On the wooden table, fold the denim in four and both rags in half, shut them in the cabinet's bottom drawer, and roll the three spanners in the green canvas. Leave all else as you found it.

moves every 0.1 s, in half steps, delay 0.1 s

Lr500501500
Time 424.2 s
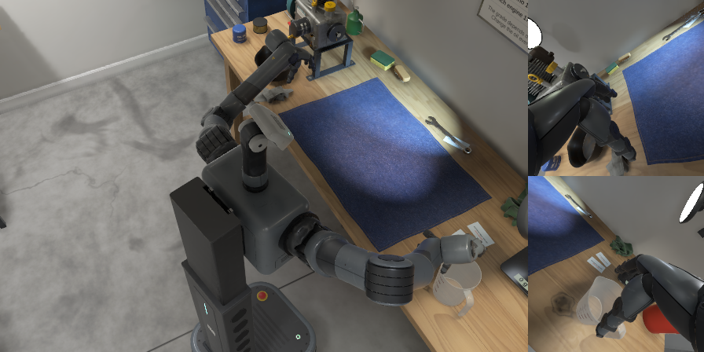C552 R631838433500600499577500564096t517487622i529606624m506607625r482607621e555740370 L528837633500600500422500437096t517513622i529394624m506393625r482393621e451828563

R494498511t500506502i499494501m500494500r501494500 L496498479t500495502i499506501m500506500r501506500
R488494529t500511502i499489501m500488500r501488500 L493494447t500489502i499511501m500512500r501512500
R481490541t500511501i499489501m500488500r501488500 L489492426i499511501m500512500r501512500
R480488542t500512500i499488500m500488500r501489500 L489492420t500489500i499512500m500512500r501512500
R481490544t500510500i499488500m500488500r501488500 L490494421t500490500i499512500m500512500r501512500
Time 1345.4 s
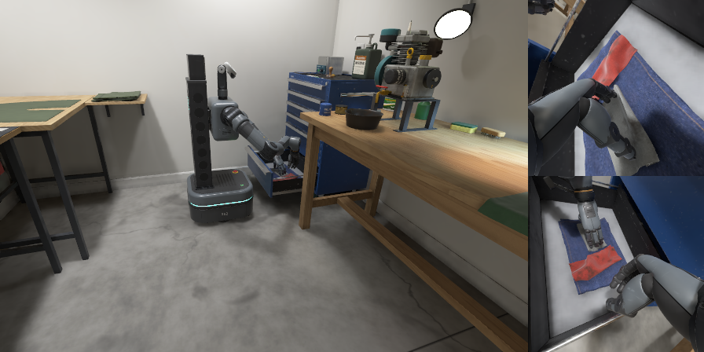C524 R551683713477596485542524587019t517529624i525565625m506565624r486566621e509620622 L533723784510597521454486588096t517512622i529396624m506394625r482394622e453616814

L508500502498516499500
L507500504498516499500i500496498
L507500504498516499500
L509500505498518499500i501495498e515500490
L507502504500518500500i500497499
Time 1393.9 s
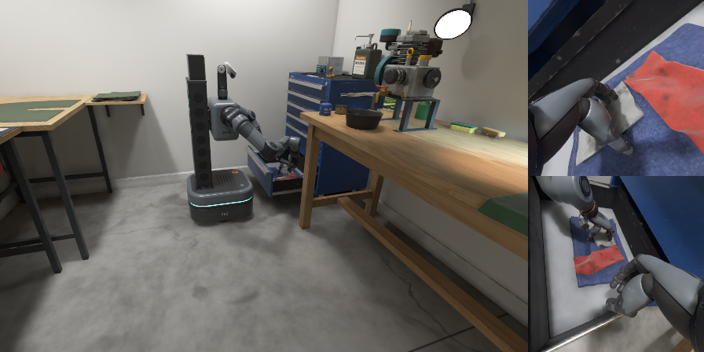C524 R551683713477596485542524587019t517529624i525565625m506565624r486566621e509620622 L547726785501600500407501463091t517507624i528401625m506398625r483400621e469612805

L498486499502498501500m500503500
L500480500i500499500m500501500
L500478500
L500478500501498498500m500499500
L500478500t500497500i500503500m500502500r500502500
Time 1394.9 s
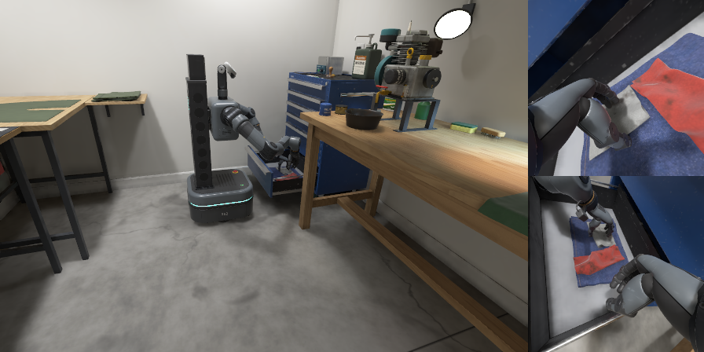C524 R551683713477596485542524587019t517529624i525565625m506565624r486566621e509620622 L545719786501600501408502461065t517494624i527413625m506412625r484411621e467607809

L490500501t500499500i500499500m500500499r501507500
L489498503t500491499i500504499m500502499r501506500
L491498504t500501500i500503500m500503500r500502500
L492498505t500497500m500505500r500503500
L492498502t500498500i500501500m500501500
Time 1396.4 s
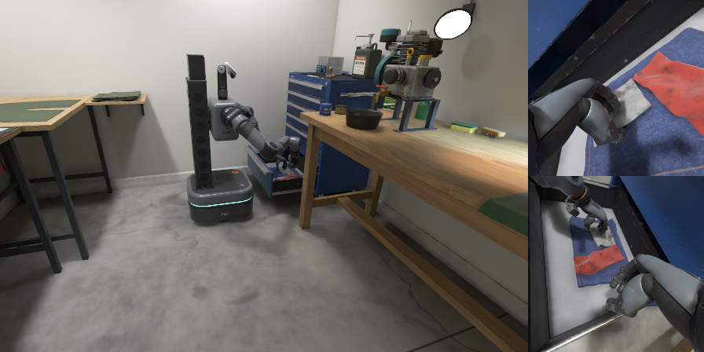C524 R551683713477596485542524587019t517529624i525565625m506565624r486566621e509620622 L540719787501600501408502461044t517483624i526423625m506423625r485423621e464606812

L500516500
L498516499
L500516500
L500516500
L500516500
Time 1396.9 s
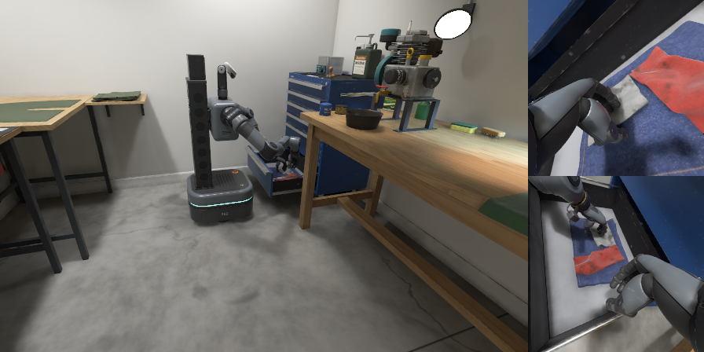C524 R551683713477596485542524587019t517529624i525565625m506565624r486566621e509620622 L540724787501600501408501461044t517483624i526423625m506423625r485423621e464610810

L500514500
L500508500
hold
hold
Lt500502500i500498500m500498500r500498499
L502502501i500497501
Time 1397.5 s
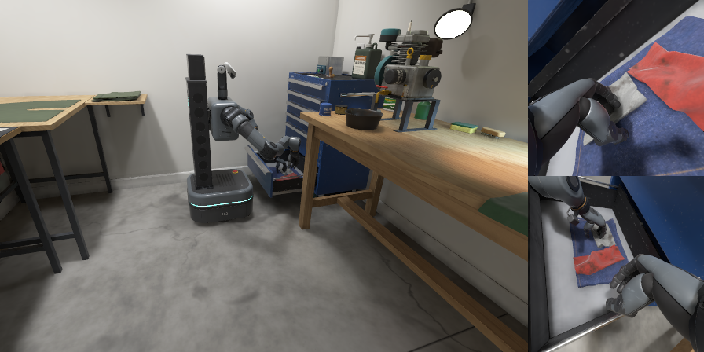C524 R551683713477596485542524587019t517529624i525565625m506565624r486566621e509620622 L540726787501600501408502461044t517484624i526423625m506423625r485423621e464612809

Lt500503500i500495501m500496500r500497500
L503500502i500495500m500496500
Lt500503500i501494500m500494500r500497500
L503502502
L503502502t500504500i501494500m500494500r500497500
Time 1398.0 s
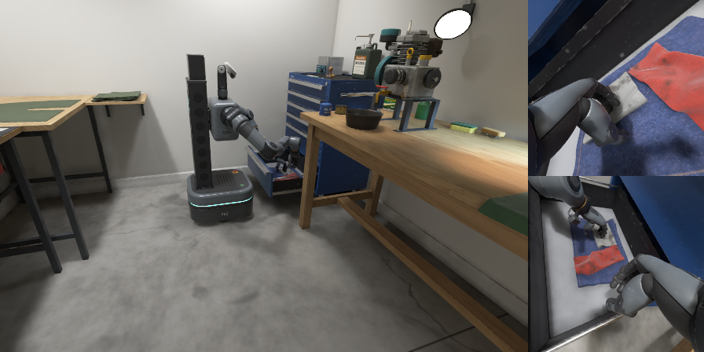C524 R551683713477596485542524587019t517529624i525565625m506565624r486566621e509620622 L540726788501600501408502461053t516487624i527418625m506417625r484419621e464612809

L503502502
L503500502t500504500i501494499m500495500r500497500
hold
L502502501t501504499i501495499m500495499r500496500
L504502500t501503500i500499500m500497500
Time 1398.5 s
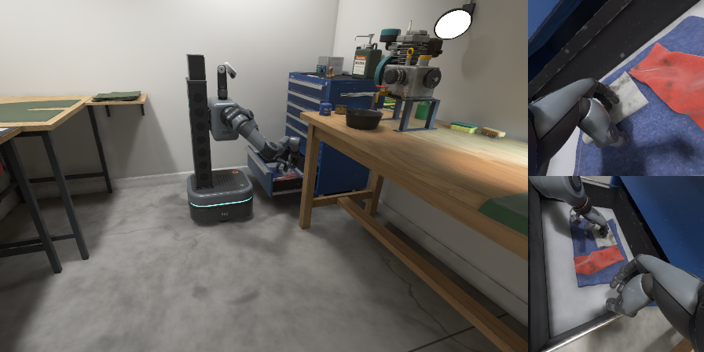C524 R551683713477596485542524587019t517529624i525565625m506565624r486566621e509620622 L541726788501600501408502461063t516491624i527412624m506413624r484415621e464612809

L504500500t500503500m500495500r500497500
L503500502r500498500
Lt500503500i500498501m500496500r500497500
L502502501m500497500
hold
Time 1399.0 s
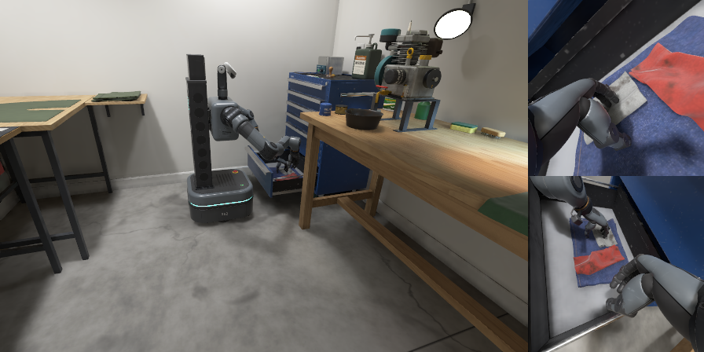C524 R551683713477596485542524587019t517529624i525565625m506565624r486566621e509620622 L542726788501600501408502461070t517495624i527410625m506408624r484411621e465612808

L502500501
Lm500500501
hold
Lm500501501
L500502500i500499499m500501500
Lm500501500
Lm500502500
L500502500t500502500i500498500m500499500r500498500
L502502501
Lt500503500i500498500m500498500r500497500
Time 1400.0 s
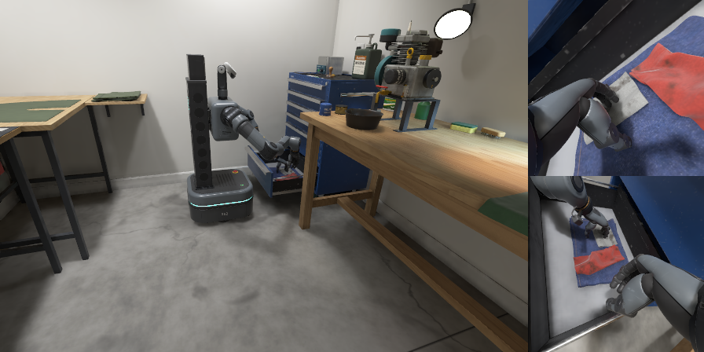C524 R551683713477596485542524587019t517529624i525565625m506565624r486566621e509620622 L542726788502600501408502461072t517497624i528409624m506408625r483409621e465612808

L502500501m500497500
L503500502t500503500i500497500m500495500r500497500
L503502502i500497500m500495500
L504502500t500504500i500496500m500494500r500496500
L503500499i500498500m500494500
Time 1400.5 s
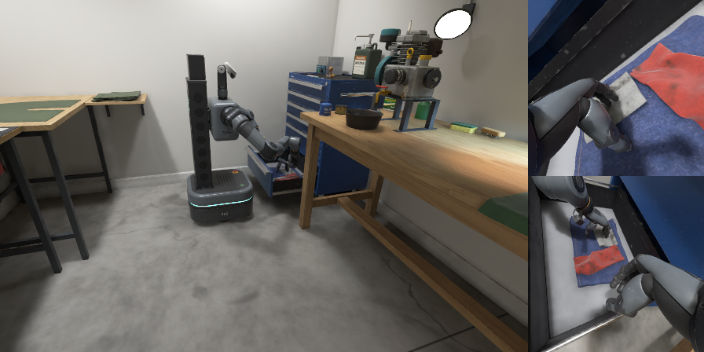C524 R551683713477596485542524587019t517529624i525565625m506565624r486566621e509620622 L543726789501600501408502461080t517501624i528405625m506405624r483405621e465612808

L503500499t500504500i500497500m500493500r500496500
L503502502r500498500
Lt500503500i500497500m500494500r500497500
L502500501
L502500501t500504499i500496500m500495500r500497500
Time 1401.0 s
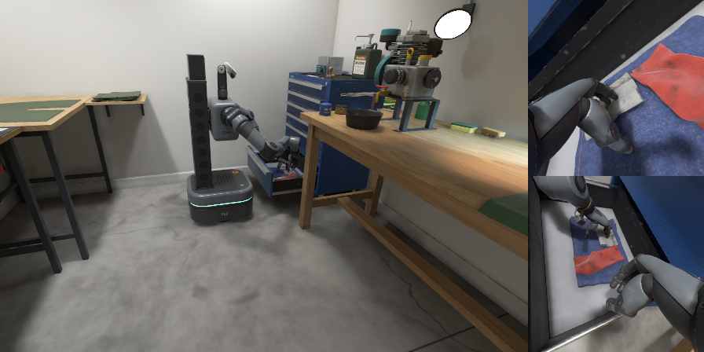C524 R551683713477596485542524587019t517529624i525565625m506565624r486566621e509620622 L544726789501600501408502461089t517506624i528401625m506398624r483401621e465613807

L503502502i500498500
Lt500503499i500497500m500496500r500497500
L503500502
Lt500502500i500497500m500496500r500497500
L503502502
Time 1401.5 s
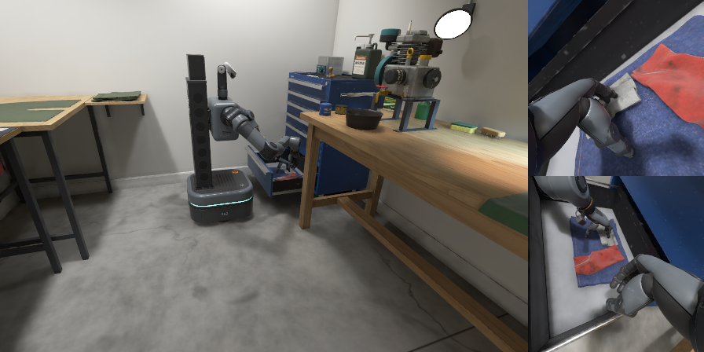C524 R551683713477596485542524587019t517529624i525565625m506565624r486566621e509620622 L544726790501600501408502461096t516510623i529396624m506393625r482397621e466613807

L503502502t501503499i500498499m500497499r500497500
hold
L502500501i500497499r500498500
Lt500501500i501495498m500499500
Lm500500501
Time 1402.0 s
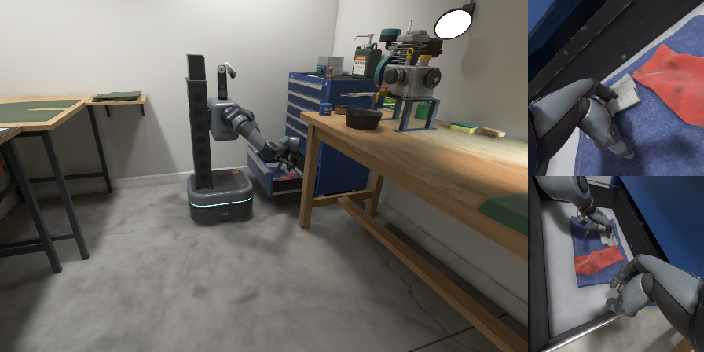C524 R551683713477596485542524587019t517529624i525565625m506565624r486566621e509620622 L545726790501600501408502461096t517512622i529397625m506391624r482394621e466613807

Li500496498m500501500
Lm500502500
Li501495498m500502500
L500502500
Li501494498
Li500497499m500502501
Li500499499
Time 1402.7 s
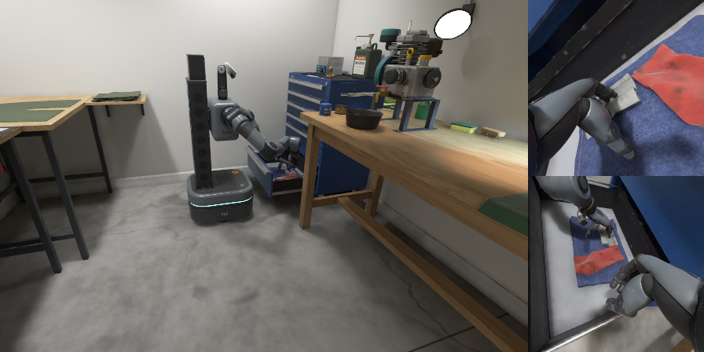C524 R551683713477596485542524587019t517529624i525565625m506565624r486566621e509620622 L545726790501600501408502461096t517513622i529394624m506392624r482393621e466613807

Li500501501
hold
Lm500503500
L500498500
L500488500
L500474500
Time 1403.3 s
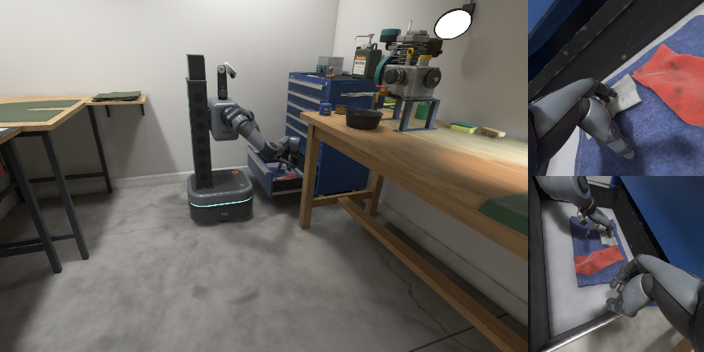C524 R551683713477596485542524587019t517529624i525565625m506565624r486566621e509620622 L545726790502600501408502461096t517513622i529394623m506394624r482393621e466613807

L500466500m500499500
L500466500t500498501i499506502m500502500r500502500
L499470506497502501500t500493502i499513502m500508500r501507500
L495476513t500488501i499515501m500512500r501511500
L491480515500504500500t500487501i499511500m500512500r501511500
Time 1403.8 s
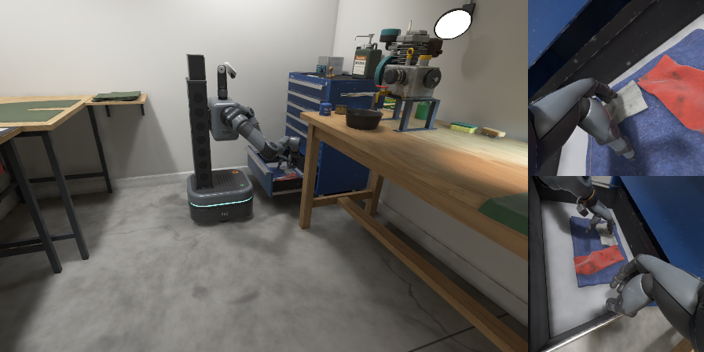C524 R551683713477596485542524587019t517529624i525565625m506565624r486566621e509620622 L545718790501600500408501462096t517511623i529399625m506397625r482396621e465607811

L493478517500504500500i500502499m500505500r501510500
L493478519499504502500i500501500m500504500r500504500e496474514
L493480517499504502500t499502499i500502500m500501500r500503500
L492480518t500492501i499509501m500506500
L491480515499504502500t500499500i500501500m500501500
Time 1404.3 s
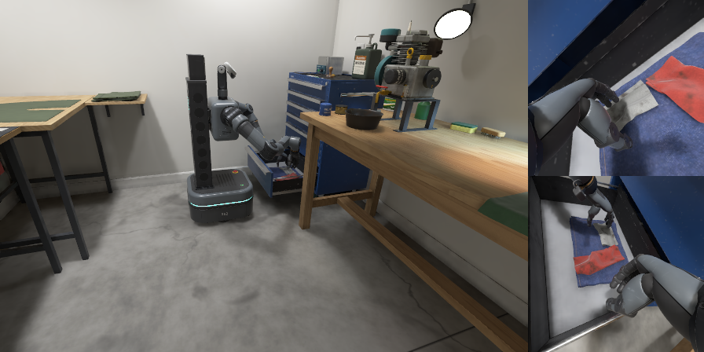C524 R551683713477596485542524587019t517529624i525565625m506565624r486566621e509620622 L543712795501600500406501465072t517498624i528410625m506409625r483408621e463601816

L492480518t500488500i500504500m500503500
L493482517500504500500t500505499i500495500m500499500
L496488511t500503499i500497500m500499500
hold
hold
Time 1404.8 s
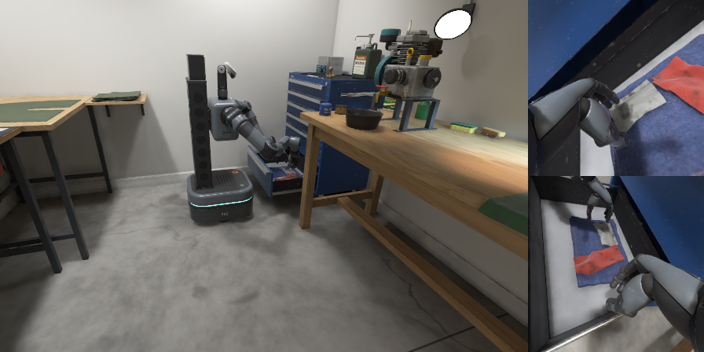C524 R551683713477596485542524587019t517529624i525565625m506565624r486566621e509620622 L541708799500600500405500468068t517495624i527411625m506411625r483409621e459596819

hold
L500498500
R500494500e500494500 L500492500e505488499
R500480500e500482500 L500482500e505476499
R500466500e500468500 L500468500e503466499
R500454500e501458498 L500456500e499458502
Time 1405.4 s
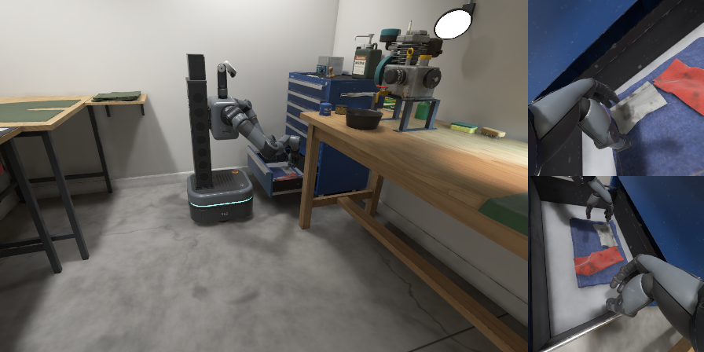C524 R551679713477596485542524587019t517529624i525565625m506565624r486566621e509617622 L541704799500600500405500468070t517497623i527410625m506410625r483409621e460591819

R500450500e501456498 L500448500e498452503
R500454500e500458500 L500452500e499456502
R500456500e500458500 L500456500e500456500
R500460500e500458500 L500460500e500460500
R501460498e500458500 L500460500e500460500
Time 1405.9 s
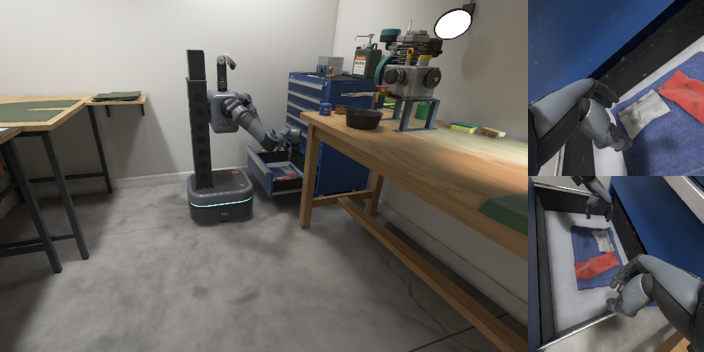C524 R551666713477596485542524587019t517529624i525565625m506565624r486566621e509605622 L541691799500600500405500468070t517497623i527410625m506410625r483409621e460579819

R501458498e500458500 L500458500e500458500
R500458500e500458500 L500456500e500458500
R498460499e500458500 L500460500e500460500
R500460500e500458500 L500460500e501460498
R500462500e499460502 L498462499e501460498
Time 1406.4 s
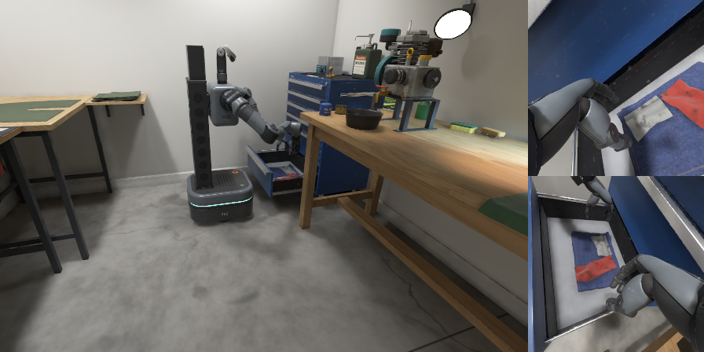C524 R551656713477596485542524587019t517529624i525565625m506565624r486566621e509595622 L541680799500600500405500468070t517497623i527410625m506410625r483409621e460570819

R500468500e498462503 L500468500e502466497
R500482500e499476502 L500484500
hold
hold
hold
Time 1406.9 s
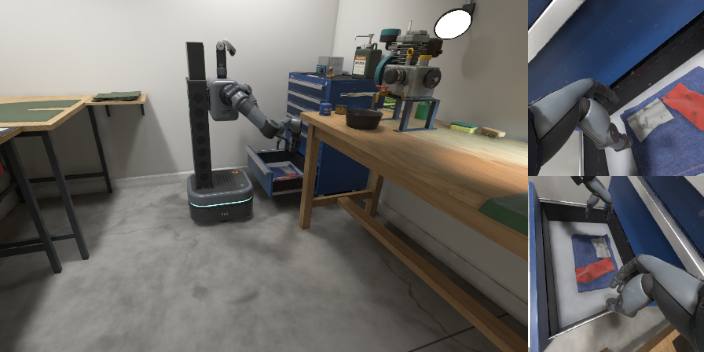C524 R551650713477596484542524587019t517529624i525565625m506565624r486566621e509588622 L541675799500600500405500468070t517497623i527410625m506410625r483409621e460563819

hold
L500498500
L488494488500504500500t500494500i500504500m500506500r500505500
L467488469500510500500t500488500i499509500m500511500r501510500
L452484455502514501500t500487500i499510500m500512500r501511500
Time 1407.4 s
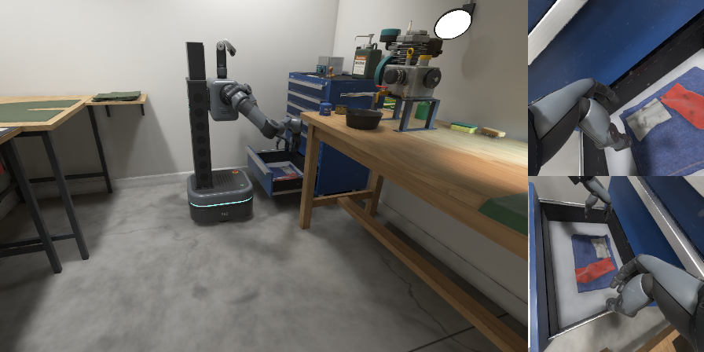C524 R551650713477596485542524587019t517529624i525565625m506565624r486566621e509588622 L539674797500600500405500470065t517494623i527412625m506413625r484412621e459563819

L448484451502514501500t500488500i499510500m500512500r501511500
L449484449499514502500t500490500i499511500m500511500r501512500e481484512
L448484451499516502500t500492500i500505500m500505500r500505500e485486510
L450486452500516500500t500491500i499508500m500507500r501508500e482488510
L448494455500514500500t500491500i499510500m500510500r501510500e481496509
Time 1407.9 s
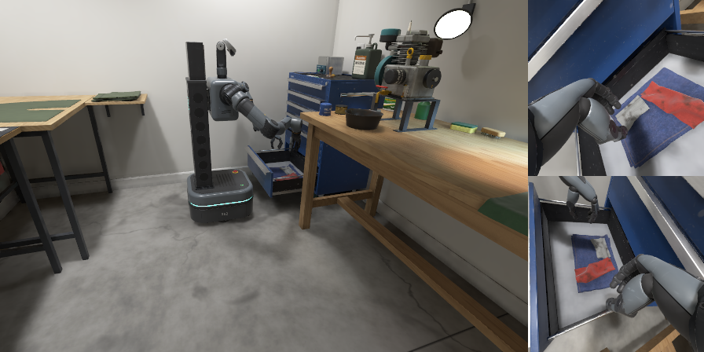C524 R551650713477596485542524587019t517529624i525565625m506565624r486566621e509588622 L525670784500600500401500483034t517478624i526427625m506428625r485427621e454559823

L447500457499514502500t500490500i499514500m500512500r501513500e483504506
L446502458499514502500t500495500i499507500m500505500r501507499e483504506
L447500460500514500500t501491498i499507498m500503499r501506499e486506504
L447500460500514500500t500499500i500504499m500503500e488502505
L448500458500514500500t500497500
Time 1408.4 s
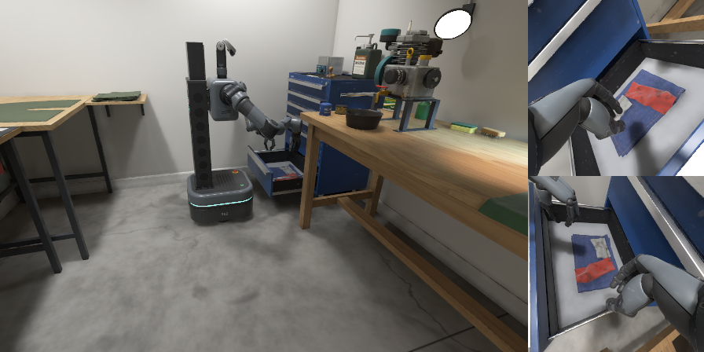C524 R551650713477596485542524587019t517529624i525565625m506565624r486566621e509588622 L510670772500600501400500497010t518466623i525440624m506439624r486440621e449559825

L447500457499514502500t500494498i500504499m500502499
L447502457499514502500t502480493i499512496m500506497
L448500458500514500500t499500500i500499500m500501500e493510500
L447502457498512499500t500496499i500502500m500502500e496510500
L442506456499510497500t499507503i500496502m500497502
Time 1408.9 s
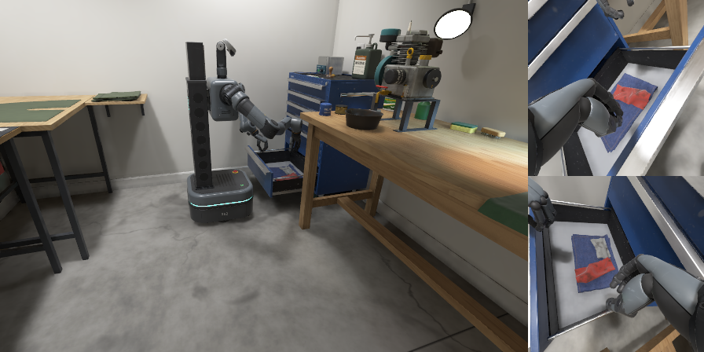C524 R551650713477596485542524587019t517529624i525565625m506565624r486566621e509588622 L494670760500600500401500511000t517459622i524445624m506444624r486441621e446562825

L442508456500508496500t500505502m500498501
L442508456499508497500i500497501
L442508456498508496500e492530493
L440508455499508495500e491534492
L457506467e482532494
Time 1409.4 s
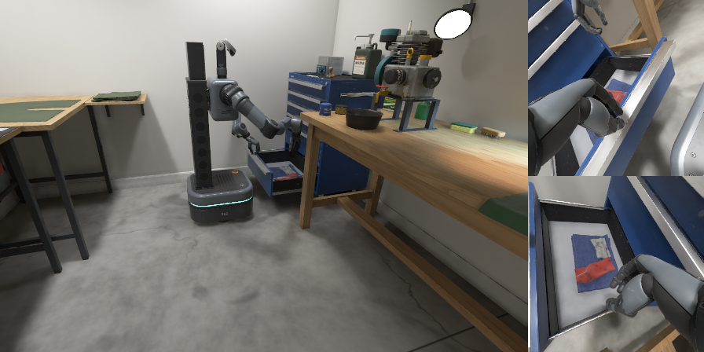C524 R551650713477596485542524587019t517529624i525565625m506565624r486566621e509588622 L480672749504600499402504518006t517464623i524442625m506442625r486441621e443569824

L480502483
hold
R500500500
hold
L499504502
L497508501499500497500
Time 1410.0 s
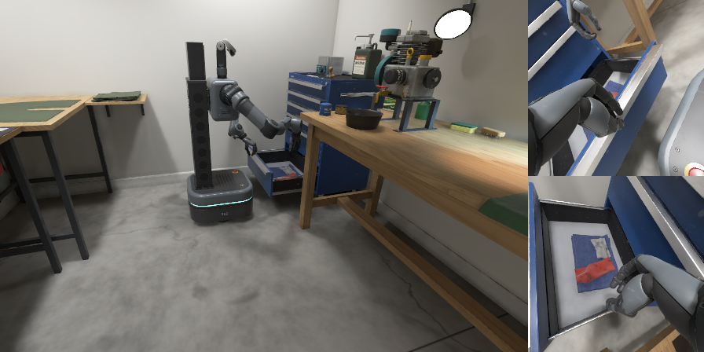C524 R551650713477596485542524587019t517529624i525565625m506565624r486566621e509588622 L476672745505600499402505519006t517464623i524442625m506442625r486441621e441573824

L498510499
L498510499499500497500
L498510499499500497500
L497512501499500497500
L498512499500500496500
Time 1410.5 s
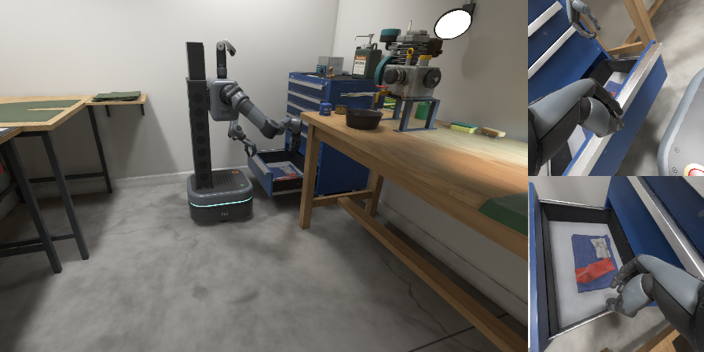C524 R551650713477596485542524587019t517529624i525565625m506565624r486566621e509588622 L475675745507600499402507519006t517464623i524442625m506442625r486441621e440576823

L498512499498500496500
L497510501498500496500
L497510501
L498512499499498497500
L498512499500498496500
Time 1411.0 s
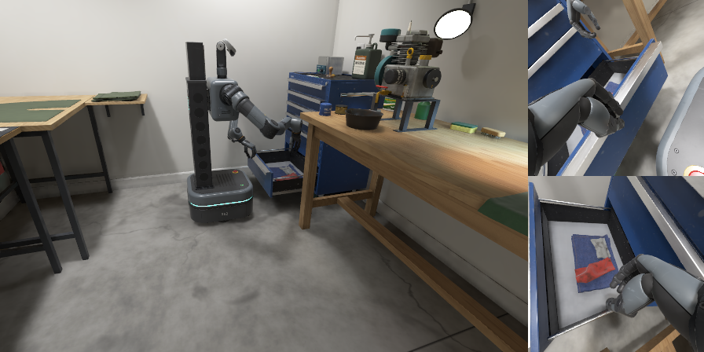C524 R551650713477596485542524587019t517529624i525565625m506565624r486566621e509588622 L475678745510599498402510519006t517464623i524442625m506442625r486441621e439578822

L497510501
L497510501499500497500
L498512499499500497500
L498512499499500497500
L498510499499500497500
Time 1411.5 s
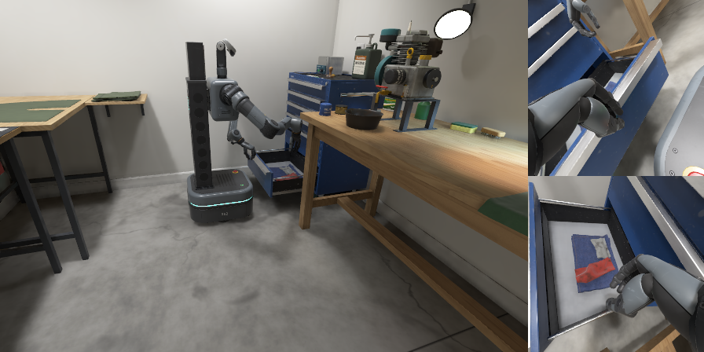C524 R551650713477596485542524587019t517529624i525565625m506565624r486566621e509588622 L474681745513599498402513518006t517464623i524442625m506442625r486441621e438581821

L498510499499498497500e504508493
L497512501500498496500
L497512501500500496500
L497512501499500497500
L498510499499500497500
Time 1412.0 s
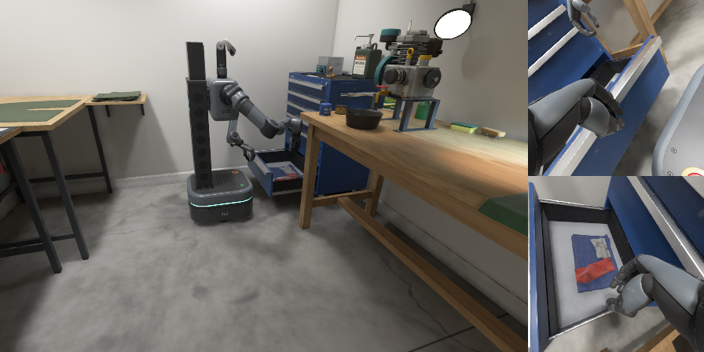C524 R551650713477596485542524587019t517529624i525565625m506565624r486566621e509588622 L474684745516599498403517517006t517464623i524442625m506442625r486441621e438584819

L498510499499500497500
L498512499499500497500
L500512500498500496500r500499501
L499512502
L499510502499498497500
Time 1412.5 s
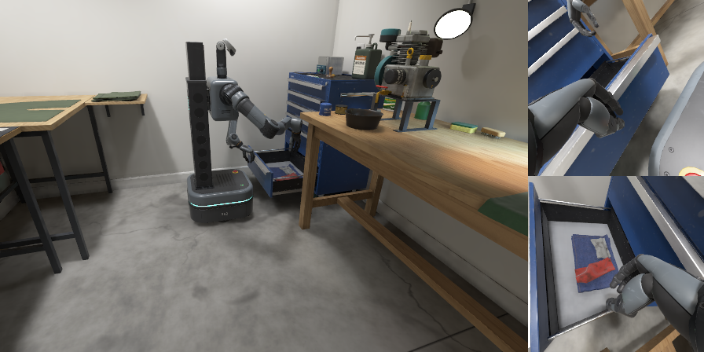C524 R551650713477596485542524587019t517529624i525565625m506565624r486566621e509588622 L473687745520598496403520517006t517464623i524442625m506442625r487443620e438586818

Lr500498501
hold
hold
L510500503500498500500r500497501
L517502507499496497500
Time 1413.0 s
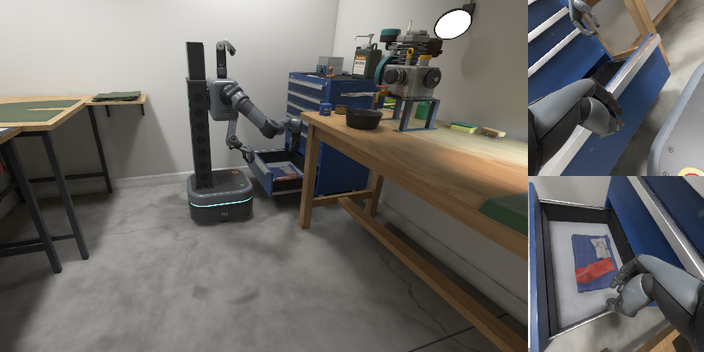C524 R551650713477596485542524587019t517529624i525565625m506565624r486566621e509588622 L474688745521598497404522515006t517464624i524442625m506442625r487444621e437587817

L520502509499494497500
L519502511499492497500r500495501
L520502509499492497500
L522500510499494497500e508500498
L529500515499492495500r500495501e511500497
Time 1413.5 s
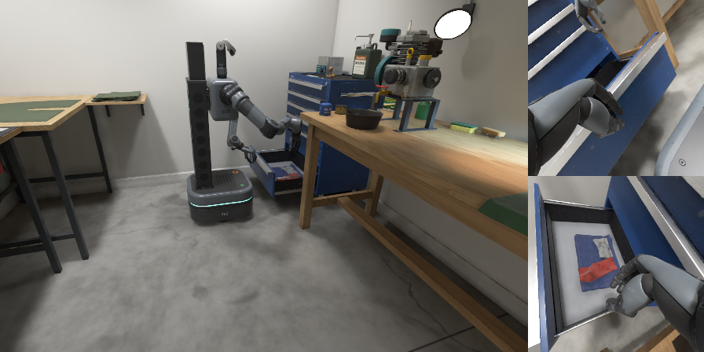C524 R551650713477596485542524587019t517529624i525565625m506565624r486566621e509588622 L479688747525597498404525510006t517464624i524442625m506442625r486443621e438588816

L538500518500490493500
L543500518501490491500
L544500519501488491500
L543500518500488493500
L543500518500490493500
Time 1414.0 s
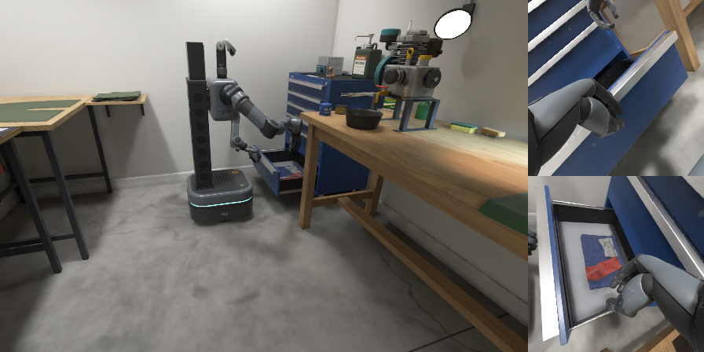C524 R551650713477596485542524587019t517529624i525565625m506565624r486566621e509588622 L488688750531595500405531501006t517464624i524442625m506442625r486442621e439590815

L543500518500490493500e513504494
L543498518500490493500e513504494
L543498518500490493500e510504494
L540500519501492494500e510504494
L539500516501494494500e510502494
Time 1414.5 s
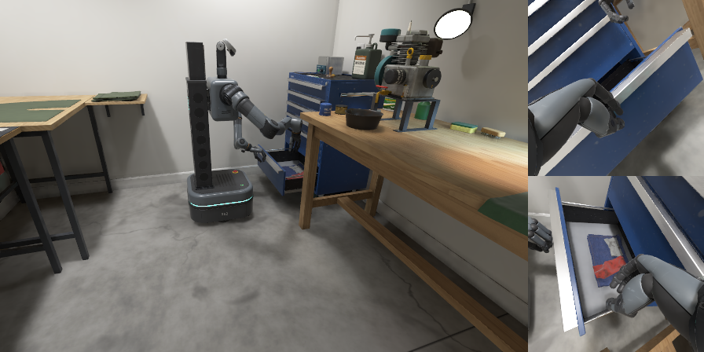C524 R551650713477596485542524587019t517529624i525565625m506565624r486566621e509588622 L499688755538593503408538492006t517464624i524442625m506442625r486442621e441591814

L539498516501494494500e510502494
L539498516500492496500e511502493
L541500517500492496500
L541500517501494494500
L541500517501494494500
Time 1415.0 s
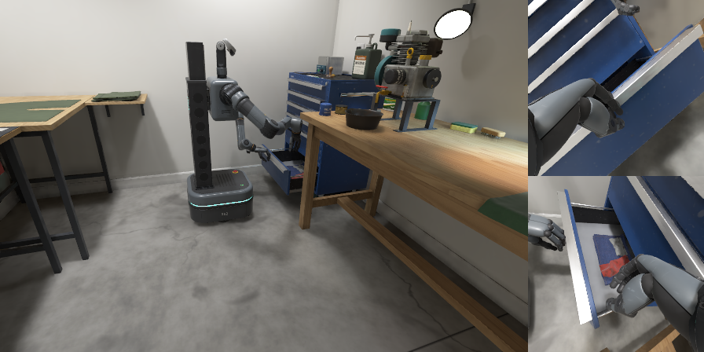C524 R551650713477596485542524587019t517529624i525565625m506565624r486566621e509588622 L508688759542591506410542487006t517464624i524442625m506442625r486442621e443592811

L539498516500494496500r500496501
L538498518500494496500
L541498517501494494500
L541500517501492494500e518504490
L541498517500492496500
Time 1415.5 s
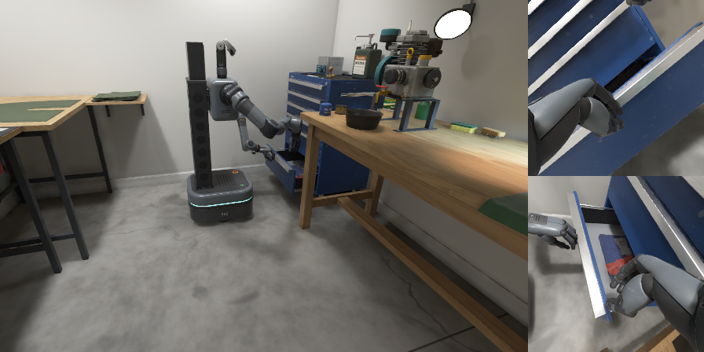C524 R551650713477596485542524587019t517529624i525565625m506565624r486566621e509588622 L518688762546588509414547482005t517464624i524442625m506443624r486441621e445594809

L539498516500494496500m500498500r500497501
L541498517502494497500
L544498517501494498500m500497501r500498501
L545498518501496498500
L545498518501496498500m500496502
